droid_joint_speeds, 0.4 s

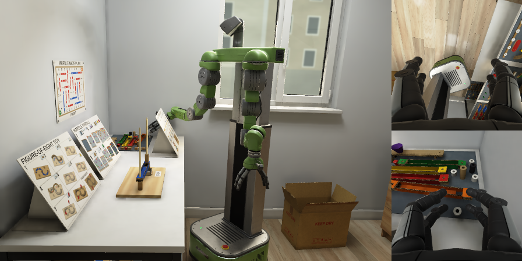R joints 94 9 32 49 77 -85 38, 229 -760 834, 73 -37 -57, -46 -89 0, 36, tips 18 -26 146, 18 26 147, -18 26 146, -18 -26 147. L joints 50 -22 19 115 121 147 -133, 246 397 790, 0 0 -100, 91 -41 0, 126, tips 18 74 147, 18 -74 147, -18 -74 147, -18 74 147. Torso joints 699. Base. Camera 1231 1304 1350, -56 -80 -22, -82 57 4

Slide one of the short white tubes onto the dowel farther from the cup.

[0.00, 0.12, -0.20, -0.15, 0.01, 0.17, -0.26, 0.71, 0.000, 0.000, 0.000, 0.000, 0.000, 0.000, 0.000, 0.000, 0.000, 0.000, 0.000, 0.000, 0.00, 0.00, 0.00, 0.00, 0.00, 0.00, 0.00, 0.00, 0.000, 0.000, 0.000, 0.000, 0.000, 0.000, 0.000, 0.000, 0.000, 0.000, 0.000, 0.000, 0.000, 0.000, 0.000, 0.000]
